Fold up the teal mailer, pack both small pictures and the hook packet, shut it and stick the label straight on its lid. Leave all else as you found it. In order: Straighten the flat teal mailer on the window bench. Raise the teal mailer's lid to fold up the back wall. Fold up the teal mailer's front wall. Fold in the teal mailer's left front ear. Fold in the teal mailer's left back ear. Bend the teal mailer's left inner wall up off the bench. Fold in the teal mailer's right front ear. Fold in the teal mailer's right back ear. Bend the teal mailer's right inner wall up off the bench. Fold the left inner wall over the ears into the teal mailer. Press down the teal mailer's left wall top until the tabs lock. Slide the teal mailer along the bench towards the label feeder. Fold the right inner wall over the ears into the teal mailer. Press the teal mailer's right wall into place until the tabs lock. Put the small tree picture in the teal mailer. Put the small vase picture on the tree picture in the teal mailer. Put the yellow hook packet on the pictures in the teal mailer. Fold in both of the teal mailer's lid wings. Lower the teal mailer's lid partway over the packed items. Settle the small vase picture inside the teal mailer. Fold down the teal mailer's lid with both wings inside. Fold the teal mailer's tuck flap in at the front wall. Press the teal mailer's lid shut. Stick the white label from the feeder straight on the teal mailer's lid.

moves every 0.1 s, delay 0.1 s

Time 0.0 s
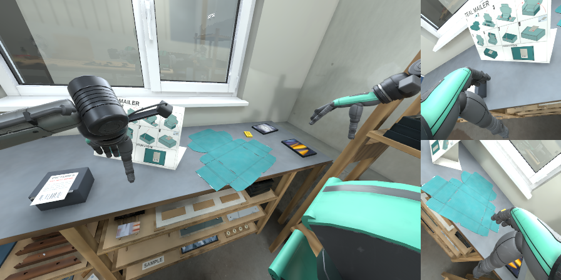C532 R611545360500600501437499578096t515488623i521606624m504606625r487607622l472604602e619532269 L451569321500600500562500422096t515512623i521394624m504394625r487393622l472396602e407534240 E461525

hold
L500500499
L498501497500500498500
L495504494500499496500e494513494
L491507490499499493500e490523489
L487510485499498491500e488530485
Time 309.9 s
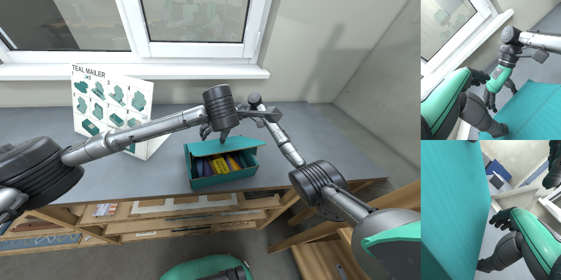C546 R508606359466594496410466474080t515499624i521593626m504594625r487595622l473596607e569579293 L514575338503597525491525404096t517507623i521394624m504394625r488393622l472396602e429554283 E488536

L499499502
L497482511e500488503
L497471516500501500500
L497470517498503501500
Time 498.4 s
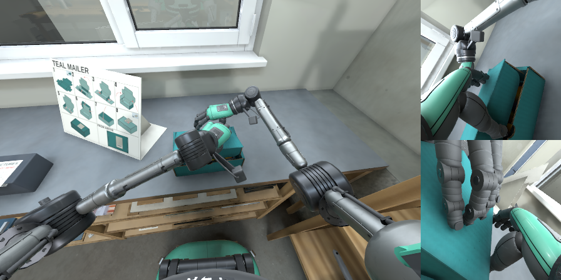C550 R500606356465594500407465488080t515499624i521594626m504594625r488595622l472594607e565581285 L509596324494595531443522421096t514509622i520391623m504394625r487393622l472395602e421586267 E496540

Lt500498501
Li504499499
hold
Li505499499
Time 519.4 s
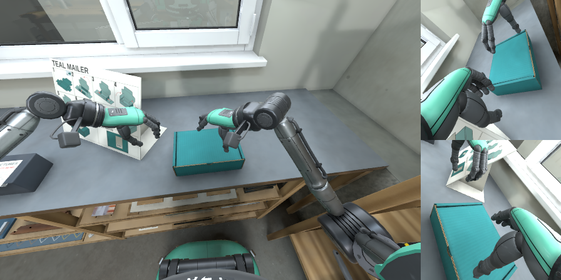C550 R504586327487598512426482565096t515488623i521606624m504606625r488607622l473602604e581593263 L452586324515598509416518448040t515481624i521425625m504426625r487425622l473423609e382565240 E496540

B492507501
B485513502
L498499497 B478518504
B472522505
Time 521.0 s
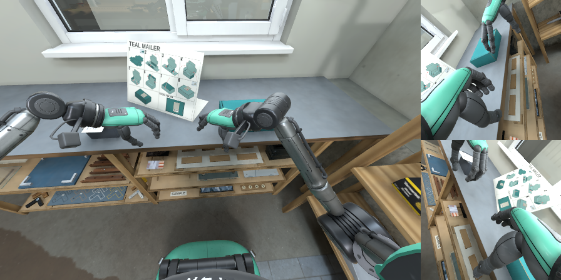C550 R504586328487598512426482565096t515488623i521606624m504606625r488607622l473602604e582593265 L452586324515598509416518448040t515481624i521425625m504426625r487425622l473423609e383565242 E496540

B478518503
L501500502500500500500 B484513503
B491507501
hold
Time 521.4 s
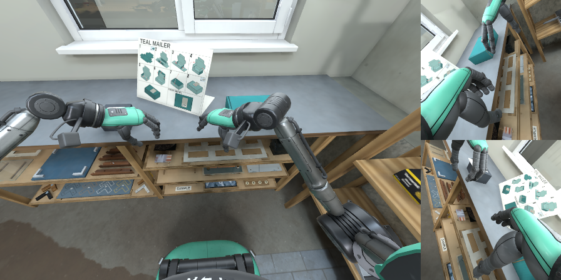C550 R504586328487598512426482565096t515488623i521606624m504606625r488607622l473602604e582593264 L452586324515598509416518448040t515481624i521425625m504426625r487425622l473423609e383565241 E496540

hold
hold
hold
hold
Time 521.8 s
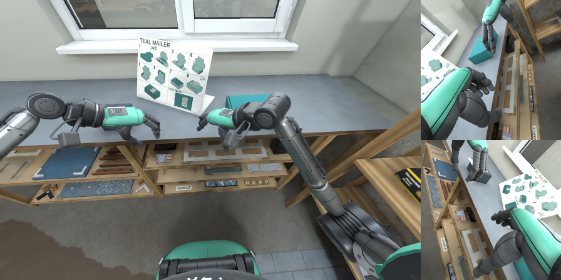C550 R504586327487598511426482565096t515488623i521606624m504606625r488607622l473602604e581593263 L452586324515598509416518448040t515481624i521425625m504426625r487425622l473423609e382565239 E496540

L498505512504494497500
L498511524509488495500
L496515526511485494500
L495514519512485493500
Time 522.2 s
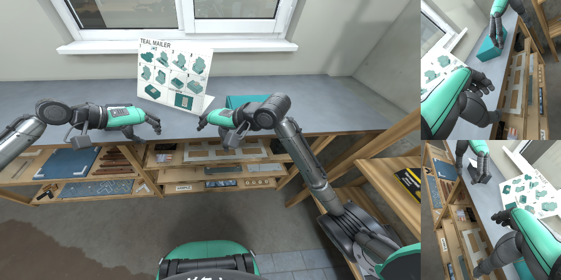C550 R504586327487598512426482565096t515488623i521606624m504606625r488607622l473602604e581593263 L451589330518597518423525441040t515481624i521425625m504426625r487425622l473423609e383566238 E496540

L493514513512485493500
L491513508513486493500
L489513506513486493500
L488513505513486493500
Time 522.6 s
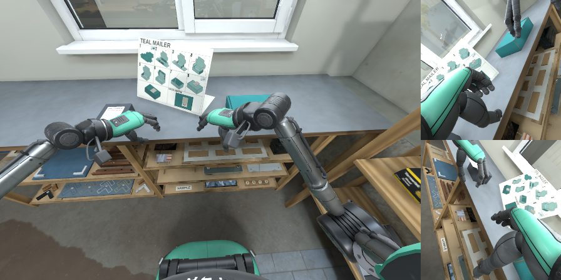C550 R504586327487598512426482565096t515488623i521606624m504606625r488607622l473602604e581593263 L448595336522590538440543433040t515481624i521425625m504426625r487425622l473423609e383570230 E496540

L486513503513486493500
L483512501513487494500
L480511500513487494500
L478510500513487494500
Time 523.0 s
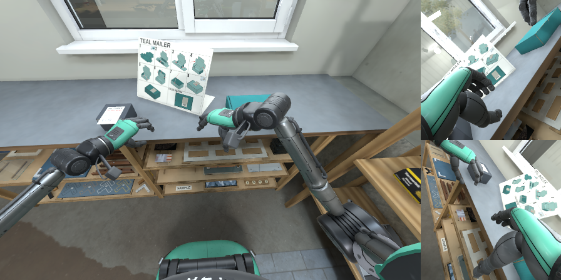C550 R504586327487598511426482565096t515488623i521606624m504606625r488607622l473602604e581593263 L442599338521579558458561433040t515481624i521425625m504426625r487425622l473423609e387577219 E496540

L476510500514487494500
L474508500514488494500
L472507501515488494500
L471505501515488494500
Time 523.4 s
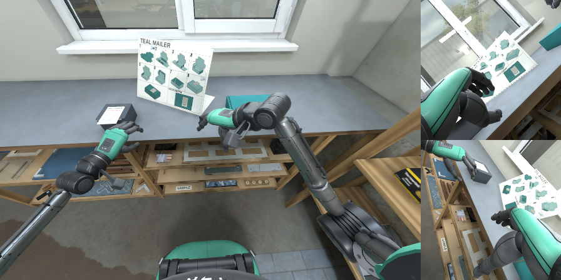C550 R504586327487598511426482565096t515488623i521606624m504606625r488607622l473602604e581593263 L431602339516564575476576440040t515481624i521425625m504426625r487425622l473423609e395584208 E496540

L470504501515489495500
L468501499516489495500
L468499489517490496500
L468497477517490496500
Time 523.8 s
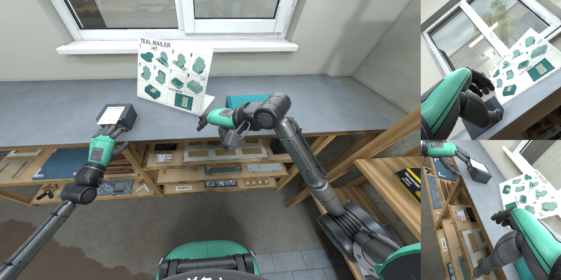C550 R504586327487598511426482565096t515488623i521606624m504606625r488607622l473602604e581593263 L418602339507545589491589456040t515481624i521425625m504426625r487425622l473423609e399586205 E496540

L468495467517491497500e501493479
L468492462518492497500
L470491462517493498500
L474490472516495498500
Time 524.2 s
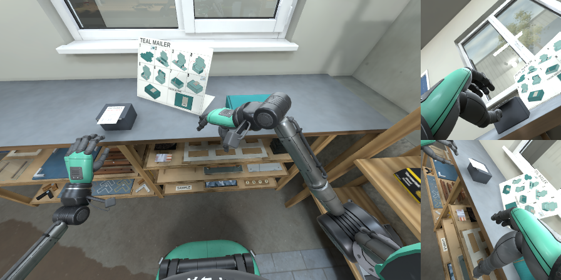C550 R504586327487598511426482565096t515488623i521606624m504606625r488607622l473602604e581593263 L405599326497522598499598478040t515481624i521425625m504426625r487425622l473423609e400583198 E496540

L483496504510497499500
L491501537
L496504556
L497504554
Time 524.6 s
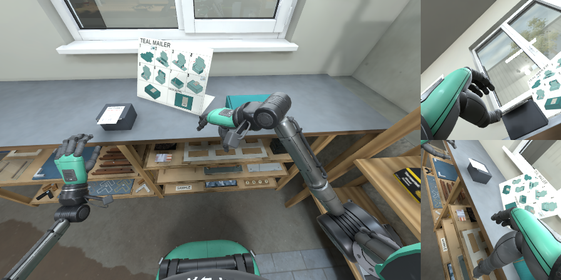C550 R504586327487598512426482565096t515488623i521606624m504606625r488607622l473602604e581593264 L399598331494510599500600490040t515481624i521425625m504426625r487425622l473423609e401586201 E496540

L498502535
hold
hold
hold
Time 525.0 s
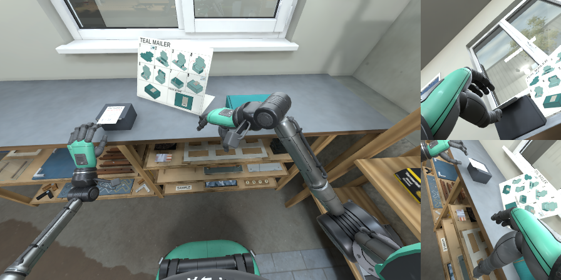C550 R504586327487598512426482565096t515488623i521606624m504606625r488607622l473602604e581593263 L398599342494510599500599490040t515481624i521425625m504426625r487425622l473423609e402590215 E496540

L500500509t500497500i500503500m500502500r500503500l500502500
L499501518t500495500i500505500m500505500r500505500l500504500
L499502523r500506500l500504500
L499502522t500494500i500505500m500506500r500506500l500507500
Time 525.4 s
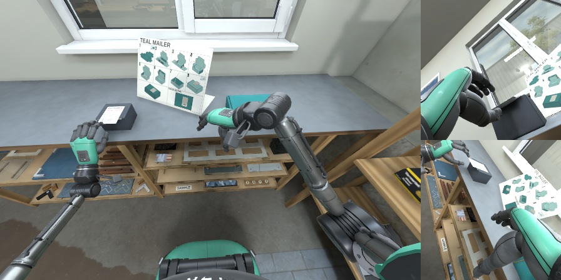C550 R504586327487598512426482565096t515488623i521606624m504606625r488607622l473602604e581593263 L398599347494510599500599490034t515478624i521429625m504429625r487428622l473426609e402591218 E496540

L499500518i500505500m500505500r500506500l500505500
L499500515t500496500i500505500m500505500r500506500l500505500
L499500513t500496500i500505500m500505500l500505500
L499500512t500496500m500503500
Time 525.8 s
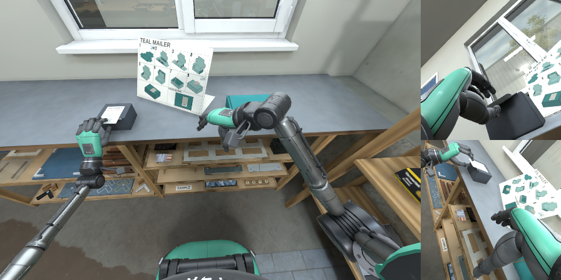C550 R504586327487598512426482565096t515488623i521606624m504606625r488607622l473602604e581593263 L397600354494510599500599490023t515473624i521435625m504435625r487436622l473432609e403592225 E496540

L499500508t500496499m500501500l500502500
Lt500499500
L500499500t500498500i500502500m500501500
Lt500494499i500504499m500502500r500506500l500506500
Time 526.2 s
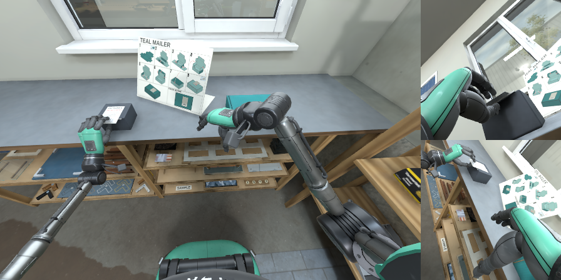C550 R504586327487598512426482565096t515488623i521606624m504606625r488607622l473602604e581593263 L397600357494510599500599490017t515469624i521437625m504437625r487437622l473435609e404592229 E496540

Lt500496500i500505500m500505500l500505500
Lt500496500i500504500m500505500r500506500l500505500
Li500504501m500505500r500506500l500505500
Lt500497500i500505500m500505500r500506500l500505500
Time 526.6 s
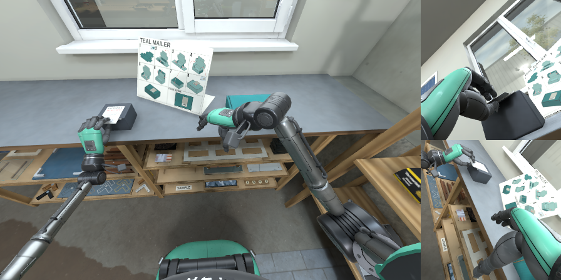C550 R504586327487598511426482565096t515488623i521606624m504606625r488607622l473602604e581593263 L397600357494510599500599490007t516464624i521443625m504442625r487443622l473441609e404592229 E496540

Lt499497500i500506500m500505500l500506500
Lt499496500i500505499m500505500
Lt500496500i500503500
Lt500496500i500501500
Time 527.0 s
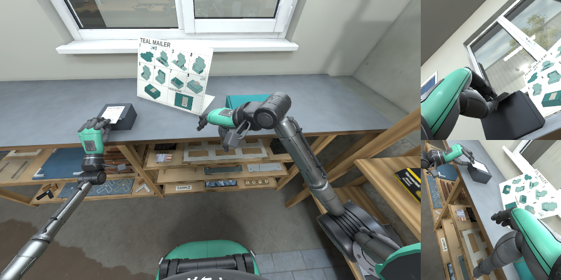C550 R504586327487598512426482565096t515488623i521606624m504606625r488607622l473602604e581593263 L397600357494510599500599490000t515462624i521448626m504448626r487448622l473447609e404592229 E496540

Lt500498499i500502499r500504499l500503500
Lt501494498i500505498m500503499r500505499l500504500
Lt501489496i500507497m500504498r501502499
Lt501487496r501502499
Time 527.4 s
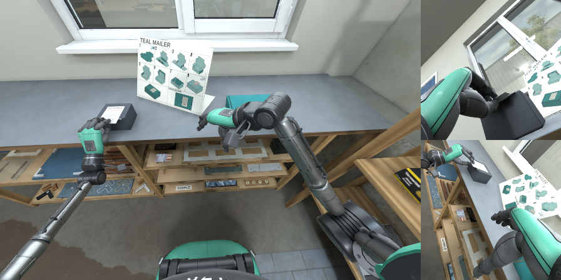C550 R504586327487598512426482565096t515488623i521606624m504606625r488607622l473602604e581593263 L397600357494510599500599490000t515462625i521449625m504449626r487450622l472450610e404592229 E496540

hold
Li499506498
Lt501488496r500502499
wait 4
L500499496
L501498492
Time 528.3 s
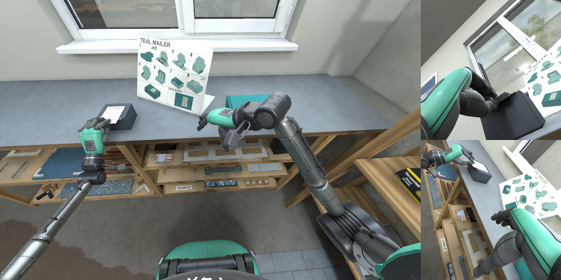C550 R504586327487598512426482565096t515488623i521606624m504606625r488607622l473602604e581593263 L397600357494510599500599490000t515460624i521449625m504449625r487450622l473451609e404592229 E496540

L501498489
L501497485
L502493476
L502490472t501488496i499508497m501504498e494494472
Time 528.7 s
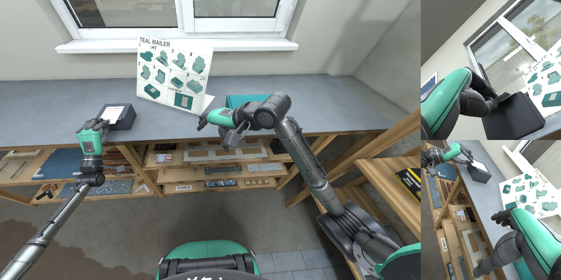C550 R504586327487598511426483565096t515488623i521606624m504606625r488607622l473602604e581593263 L397599354494511599500599489000t515460624i521449626m504449625r487450622l473451609e403592225 E496540

L502489472e493492471
L502489473e495492472
L503490473e496493471
L502489472e497491472
